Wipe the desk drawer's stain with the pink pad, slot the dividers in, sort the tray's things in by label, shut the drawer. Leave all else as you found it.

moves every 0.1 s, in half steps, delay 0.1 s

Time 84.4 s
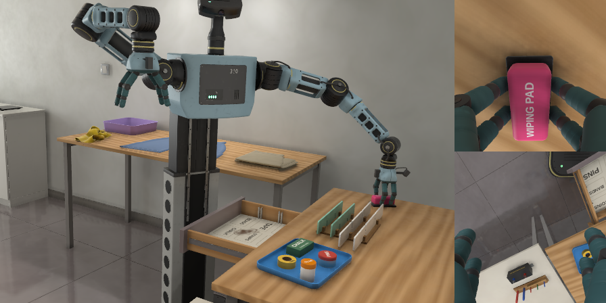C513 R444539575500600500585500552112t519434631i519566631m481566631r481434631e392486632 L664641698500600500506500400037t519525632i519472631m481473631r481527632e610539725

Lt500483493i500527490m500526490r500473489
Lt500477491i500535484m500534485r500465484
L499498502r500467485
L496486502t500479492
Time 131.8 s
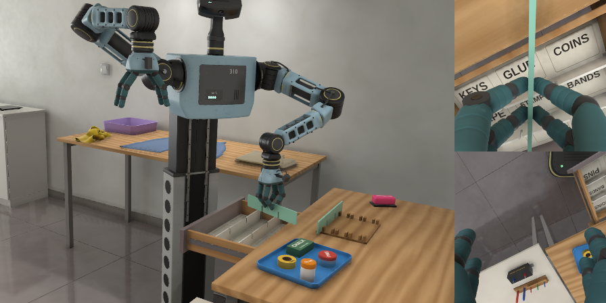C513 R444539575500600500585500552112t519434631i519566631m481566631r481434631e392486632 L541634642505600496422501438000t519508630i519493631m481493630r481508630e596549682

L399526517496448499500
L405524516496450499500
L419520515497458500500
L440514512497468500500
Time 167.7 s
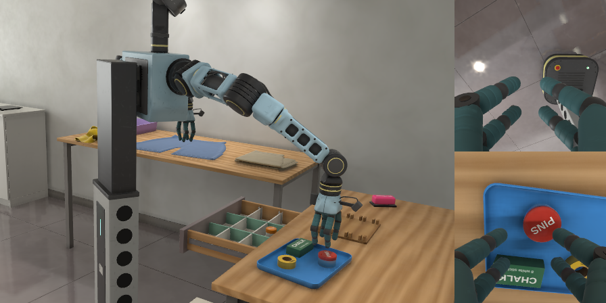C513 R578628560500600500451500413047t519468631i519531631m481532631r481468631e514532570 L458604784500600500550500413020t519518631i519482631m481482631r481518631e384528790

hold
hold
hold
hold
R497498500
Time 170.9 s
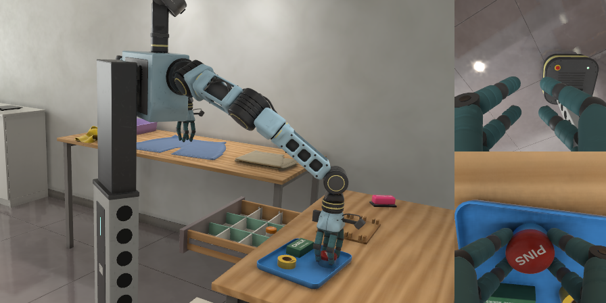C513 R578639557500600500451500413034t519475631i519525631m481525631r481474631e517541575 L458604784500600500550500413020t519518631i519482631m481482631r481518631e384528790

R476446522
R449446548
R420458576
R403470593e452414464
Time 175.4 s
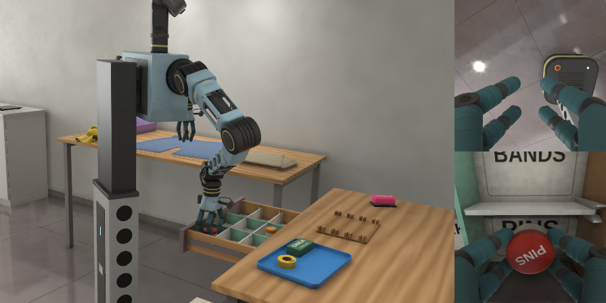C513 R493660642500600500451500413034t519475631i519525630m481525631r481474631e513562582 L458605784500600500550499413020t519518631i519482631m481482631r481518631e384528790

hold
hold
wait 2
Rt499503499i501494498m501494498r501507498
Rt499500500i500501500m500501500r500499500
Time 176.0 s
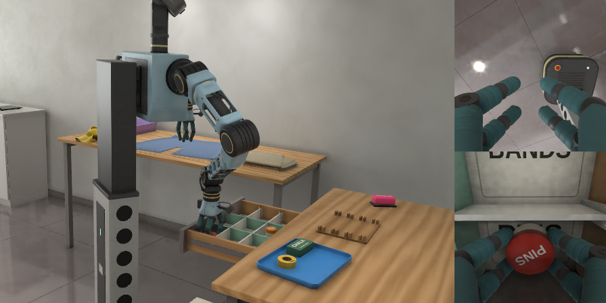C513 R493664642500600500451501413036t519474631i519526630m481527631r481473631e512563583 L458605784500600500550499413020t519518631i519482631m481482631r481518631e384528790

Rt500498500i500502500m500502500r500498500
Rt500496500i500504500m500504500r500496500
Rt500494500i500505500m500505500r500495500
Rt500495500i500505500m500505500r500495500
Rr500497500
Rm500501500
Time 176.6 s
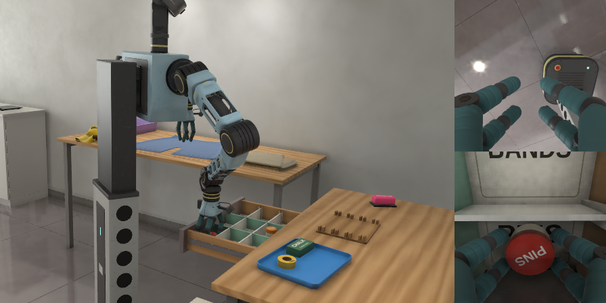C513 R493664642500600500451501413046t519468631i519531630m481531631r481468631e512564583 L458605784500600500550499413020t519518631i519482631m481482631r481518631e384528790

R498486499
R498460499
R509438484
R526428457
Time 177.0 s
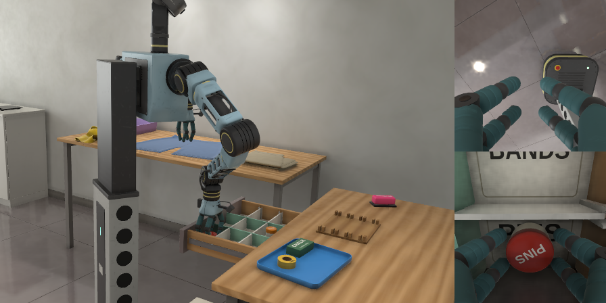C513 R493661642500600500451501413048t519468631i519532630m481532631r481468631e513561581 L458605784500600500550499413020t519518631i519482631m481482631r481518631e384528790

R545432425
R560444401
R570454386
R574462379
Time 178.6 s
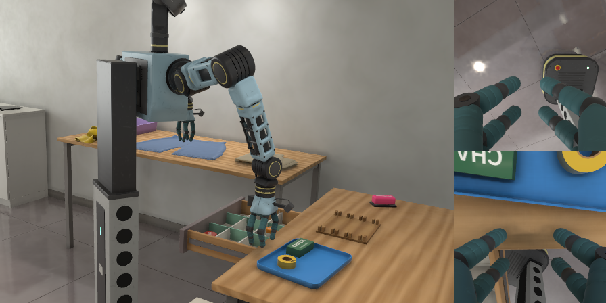C513 R536636573500600500450500413048t519468631i519532630m481532631r481468631e504512566 L458605784500600500550500413020t519518631i519482631m481482631r481518631e384528790

R569470391
R558474407
R541482433
hold
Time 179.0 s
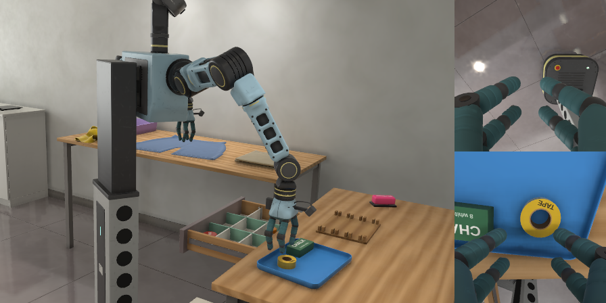C513 R547632556500600500450500413048t519468631i519532630m481532631r481468631e503515565 L458604784500600500550500413020t519518631i519482631m481482631r481518631e384528790

R510494482
hold
hold
hold
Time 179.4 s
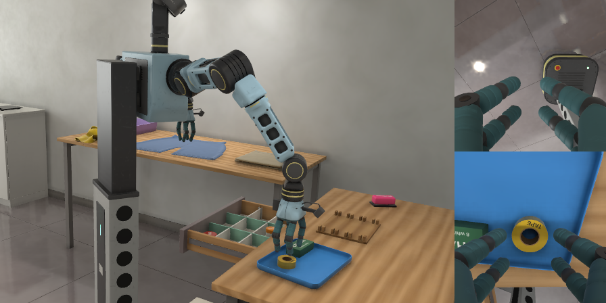C513 R549631553500600500450500413048t519468631i519532630m481532631r481468631e504515565 L458604784500600500550500413020t519518631i519482631m481482631r481518631e384528790

hold
R497516500t500497500i500503500m500503500r500497500
R496532502
R496544502
R496550502500498500500
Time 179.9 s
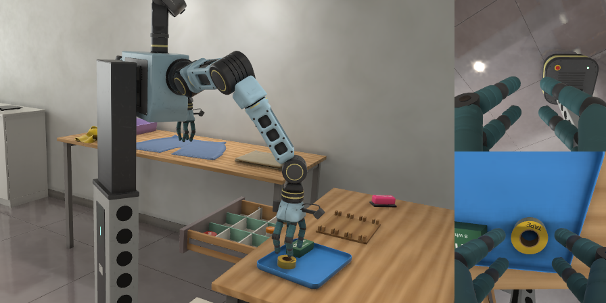C513 R549633553500600500450500413053t519465631i519534630m481534631r481466631e505518565 L458604784500600500550500413020t519518631i519482631m481482631r481518631e384528790

R497546500
R497540500
R496526502
hold
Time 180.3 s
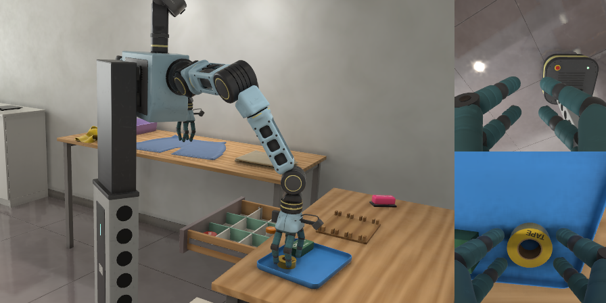C513 R549641553500600500451500413054t519465631i519535630m481535631r481465631e507523566 L458604784500600500550500413020t519518631i519482631m481482631r481518631e384528790

R497504500
hold
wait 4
R499496502
hold
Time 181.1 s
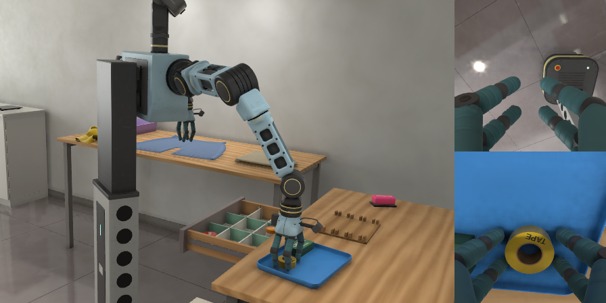C513 R549642553500600500451500413054t519465631i519535630m481535631r481465631e508524566 L458604784500600500550500413020t519518631i519482631m481482631r481518631e384528790

hold
R497498500
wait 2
Rt500512500i500488500m500488500r500512500
hold
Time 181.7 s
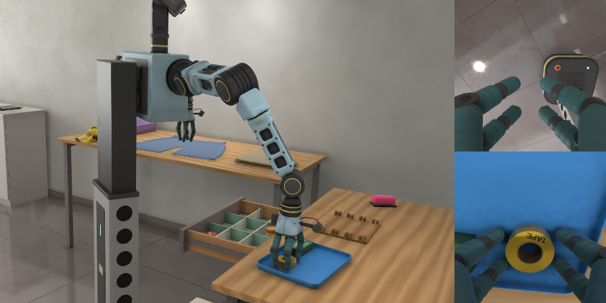C513 R549642553500600500451500413050t519467631i519533630m481533631r481467631e507523566 L458604784500600500550500413020t519518631i519482631m481482631r481518631e384528790

Rt500512500i500489500m500488500r500512500
Rt500502500i500497500m500496500r500504500
Rt500504499i500492498m500492498r500508498
Rt500507498i500486496m500486496r500514496
R497486503i500486496
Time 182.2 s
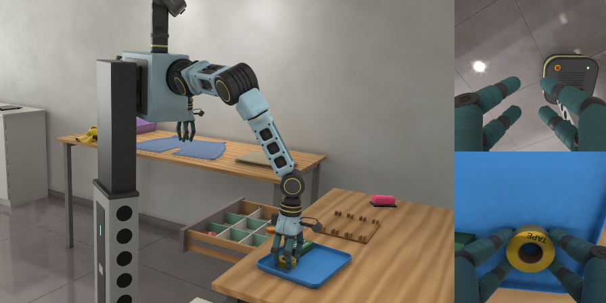C513 R549642553500600500451500413035t519475631i519526631m481526631r481474631e507523566 L458604784500600500550500413020t519518631i519482631m481482631r481518631e384528790

R498462506t500507498
R497446531
R496446573
R493460610
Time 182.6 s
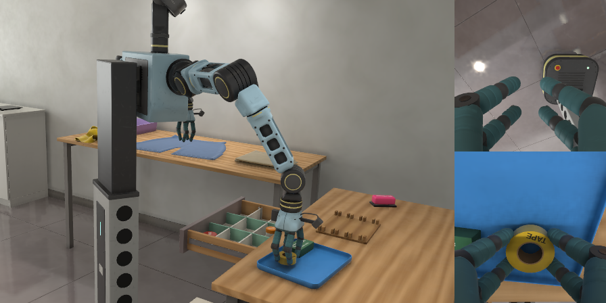C513 R549638554500600500451500413033t519476631i519525630m481525631r481475631e506520565 L458604784500600500550500413020t519518631i519482631m481482631r481518631e384528790

R494476634
R495490645
R494500649
R492508648
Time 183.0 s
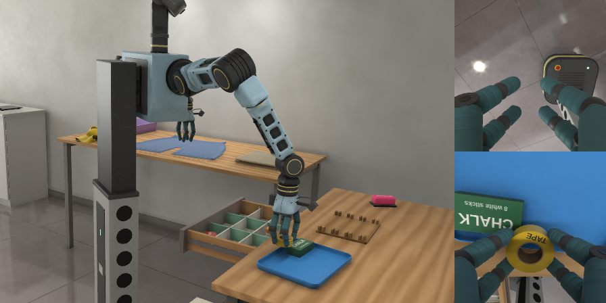C513 R548633576500600499451500413033t519476631i519525630m481525631r481475631e506515566 L458605784500600500550500413020t519518631i519482631m481482631r481518631e384528790

R492512648
R492516648
R494516649
R494516649
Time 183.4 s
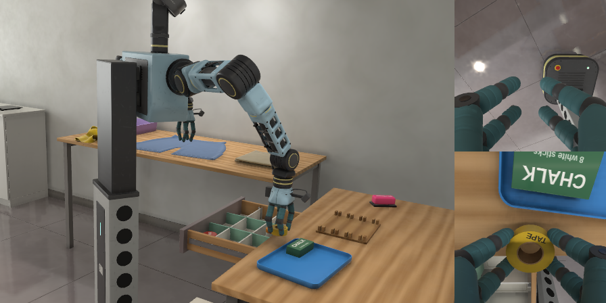C513 R547635599500600499451499413033t519476631i519525630m481525631r481475631e510523567 L458605784500600500550500413020t519518631i519482631m481482631r481518631e384528790

R494516649503502500500
R492516648
R493518647e538596548
R493516647501500498500
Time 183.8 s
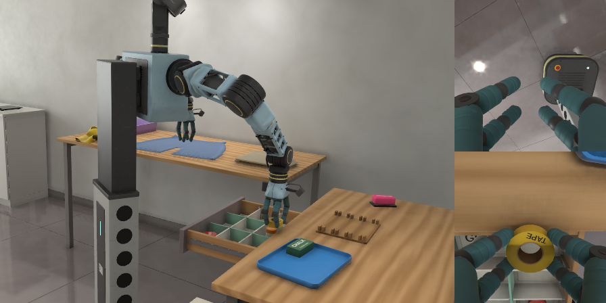C513 R547637619500600500451500413033t519476631i519525630m481525631r481475631e514534570 L458605784500600500550500413020t519518631i519482631m481482631r481518631e384528790

R495516648
R492516648
R492516648
R491516650
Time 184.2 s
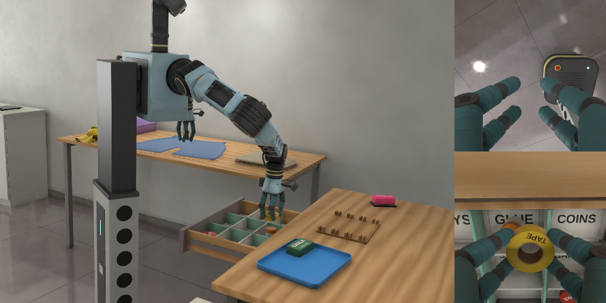C513 R546640642500600500451500413033t519476631i519525630m481525631r481475631e520549580 L458605784500600500550500413020t519518631i519482631m481482631r481518631e384528790

R492516648
R492516648
R492516645
R491516634
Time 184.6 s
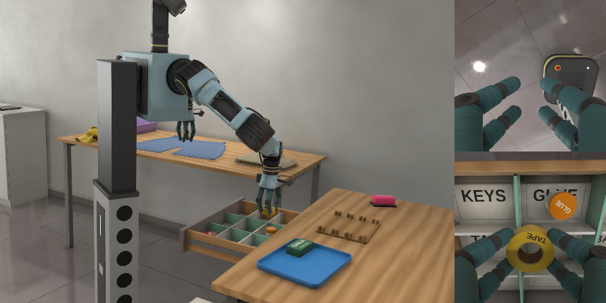C513 R546643666500600500451500413033t519476631i519525630m481525631r481475631e524562597 L458605784500600500550500413020t519518631i519482631m481482631r481518631e384528789

R492512614
R494508581
R497504547
hold
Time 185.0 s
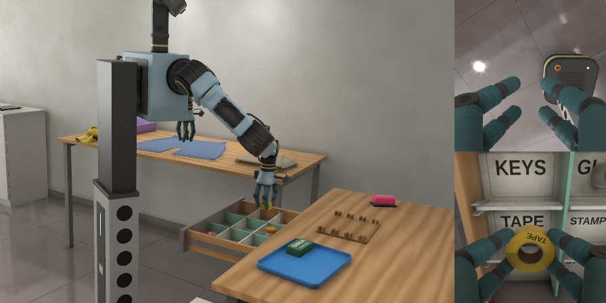C513 R545646686500600500451500413033t519476631i519525630m481525631r481475631e526569615 L458605784500600500550499413020t519518631i519482631m481482631r481518631e384528789

hold
hold
hold
hold
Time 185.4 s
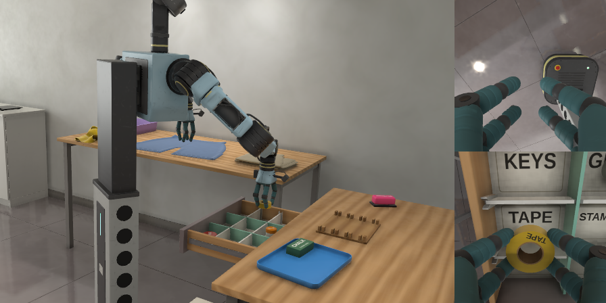C513 R545646688500600501451501413033t519476631i519525630m481525631r481475631e526570616 L457605784500600499550499413020t519518631i519482631m481482631r481518631e384528789

hold
hold
R498500496
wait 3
R500522497499500502500
R503544497
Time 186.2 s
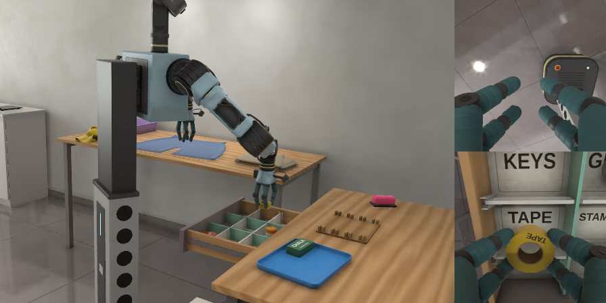C513 R544646688500600501451501413033t519476631i519525630m481525631r481475631e526570616 L457605784500600499550499413020t519518631i519482631m481482631r481518631e384528789

R501566498
R501574498
R498572499
R500566497
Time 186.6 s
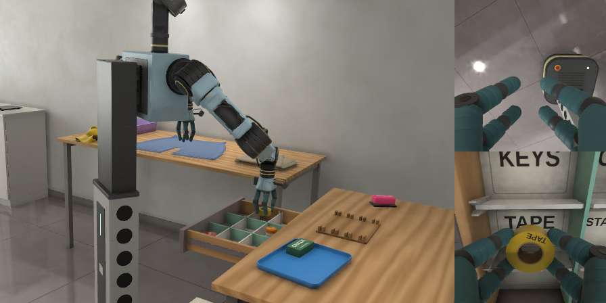C513 R545656688499600500451499413033t519476631i519525630m481525631r481475631e524573620 L458605784500600500550499413020t519518631i519482631m481482631r481518631e384528789

R498556496
R498544496
hold
R498514499
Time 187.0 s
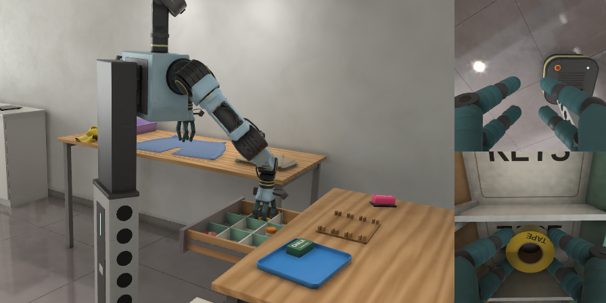C513 R545665688499600500451499413033t519476631i519525630m481525631r481475631e522575624 L457605784500600500550499413020t519518631i519482631m481482631r481518631e384528789

hold
hold
hold
hold
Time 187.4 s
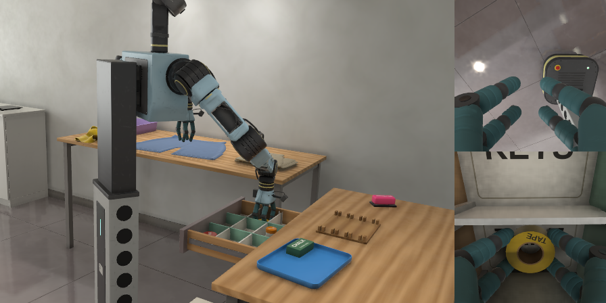C513 R545666688500600500451500413033t519476630i519526630m481525631r481475631e522575624 L457605784500600499550499413020t519518631i519482631m481482631r481518631e384528789

Rt500503499i500494498m500493498r500507498
Rt500499500i500499500m500499500r500499500
Rt500498500i500502500m500502500r500498500
Rt500496500i500504500m500504500r500496500
Rt500494500i500506500m500506500r500494500
Rt500494500i500506500m500506500
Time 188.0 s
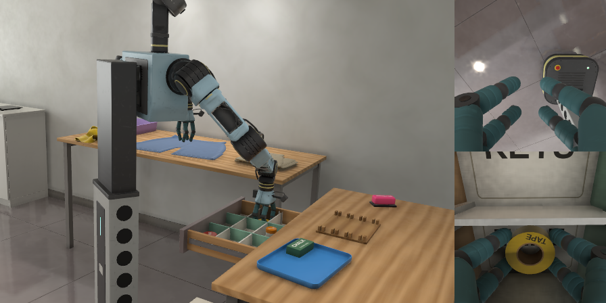C513 R545666688500600500451500413039t519472630i519528630m481528631r481472631e521575624 L457605784500600499550499413020t519518631i519482631m481482631r481518631e384528789

Ri500503500m500504500
Rr500499500
R500486497
R500466497
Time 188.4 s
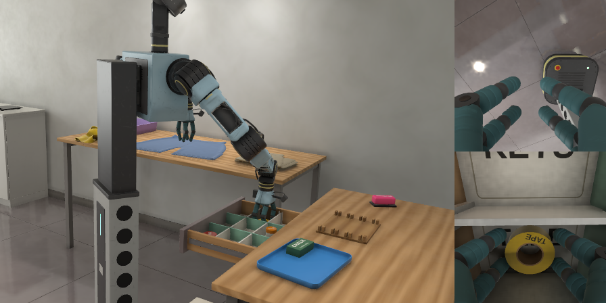C513 R545666687500600500451500413048t519468630i519532630m481532631r481468631e521575624 L457605784500600499550499413020t519518631i519482631m481482631r481518631e384528789

R501440498
R500418497
R498410499t499500501i500500501
R498416499
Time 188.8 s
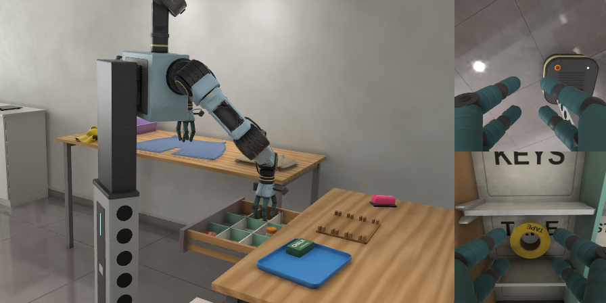C513 R545657688500600500451500413048t519467630i519532630m481532631r481468631e523573620 L457605784500600499550499413020t519518631i519482631m481482631r481518631e384528789

R498436499
R500460497
hold
hold
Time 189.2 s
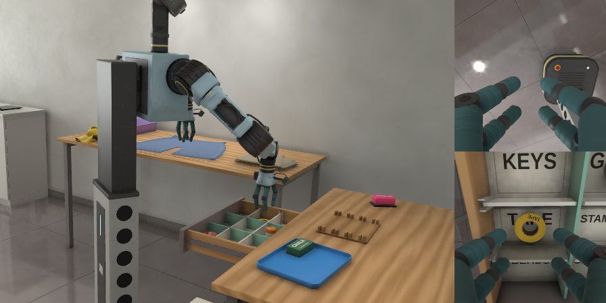C513 R545647688500600500451500413048t518467631i519532631m481532631r481468631e526570617 L457605784500600499550499413020t519518631i519482631m481482631r481518631e384528789

hold
hold
R504496474t500494500i500506500m500506500r500494500
R508490447500502500500t500483500i500518500m500518500r500482500
R514486412500504500500t500476500i500525500m500525500r500475500
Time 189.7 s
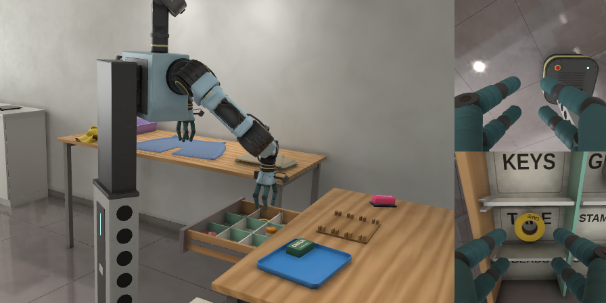C513 R545647687500600500451500413050t518466631i519533631m481533631r481467631e526570616 L457605784500600499550499413020t519518631i519482631m481482631r481518631e384528789

R518480386
R519478369500504500500
R520478362500504500500
R523476359500506500500m500502500
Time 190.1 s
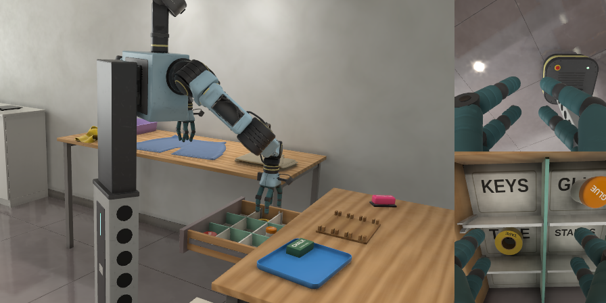C513 R548644669500600500449500414097t518443632i519557632m481557631r481443631e525562598 L457605784500600499550499413020t519518631i519482631m481482631r481518631e384528789

R523476359499506502500
R521476358499506502500
R521476358
R521476358498506499500
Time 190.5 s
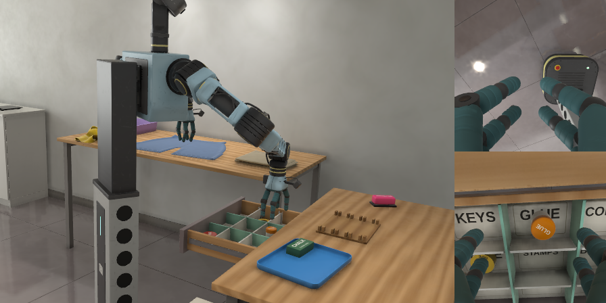C513 R551641650500600500446500416099t518443631i519557631m481558631r481443631e522554586 L458605784500600499550499413020t519518631i519482631m481482631r481518631e384528789

R521476358
R523476359498506499500
R521476361499506502500
R521476361
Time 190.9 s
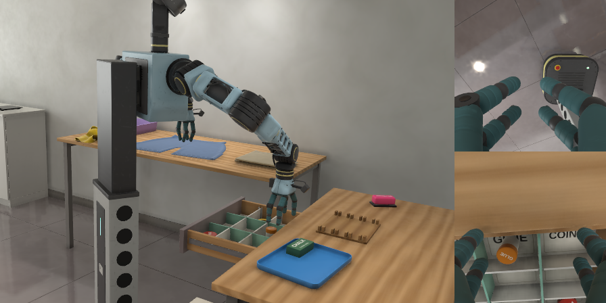C513 R554637628500600500444500417099t518443631i519557631m481558631r481442631e517541575 L458605784500600500550499413020t519518631i519482631m481482631r481518631e384528790

R523474359500506500500
R521474358
R523474359500506500500
R521476361
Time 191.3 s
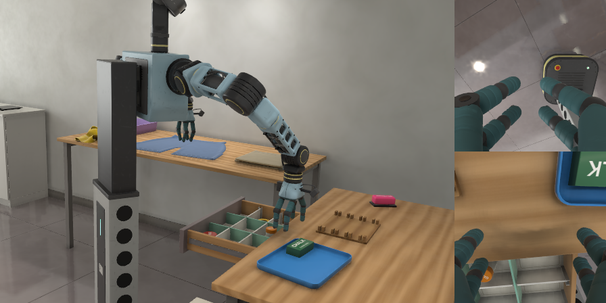C513 R558634606500600500442500419099t518442631i519557631m481558631r481442631e513529569 L458605784500600500550499413020t519518631i519482631m481482631r481518631e384528790

R520476365498506499500
R519478382
R515482405498504499500
R508488438
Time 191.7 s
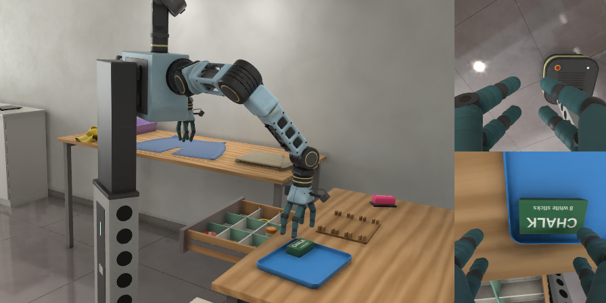C513 R562630583500600500439500420099t518442631i519557631m481558631r481442631e509521567 L458604784500600500550500413020t519518631i519482631m481482631r481518631e384528790

hold
hold
hold
hold
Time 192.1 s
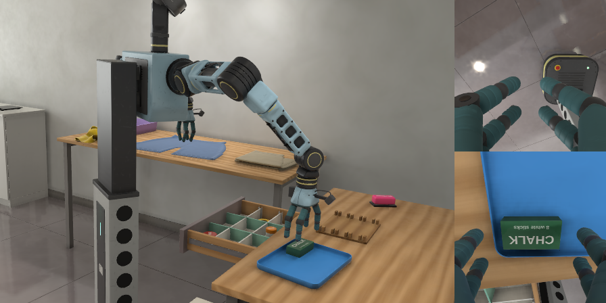C513 R563629577500600500439500421099t518442631i519557631m481558631r481442631e509520567 L458604784500600500550500413020t519518631i519482631m481482631r481518631e384528790

hold
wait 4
R496514502
R494532500
R494546500
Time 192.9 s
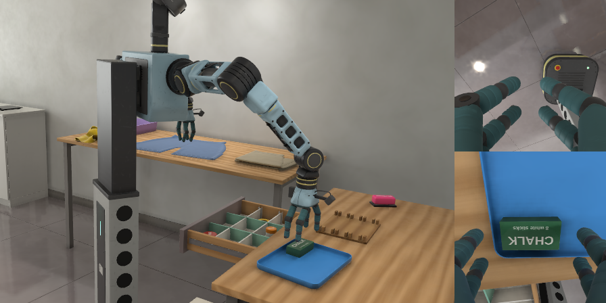C513 R562631577500600500439500421099t518442631i519557631m481558631r481442631e510521567 L458605784500600500550500413020t519518631i519482631m481482631r481518631e384528790

R494550500
R496546499
R496540499
R497526500
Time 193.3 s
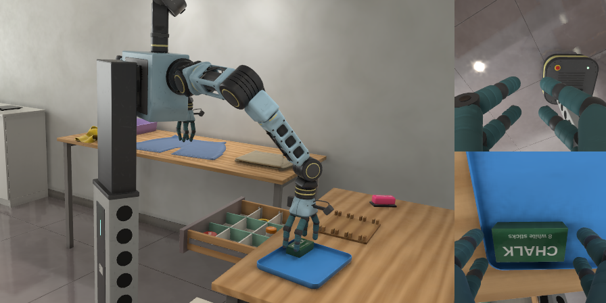C513 R562638577500600500439500421099t518442631i519557631m481558631r481442631e511527568 L458604784500600500550500413020t519518631i519482631m481482631r481518631e384528790

R497514500
hold
hold
hold
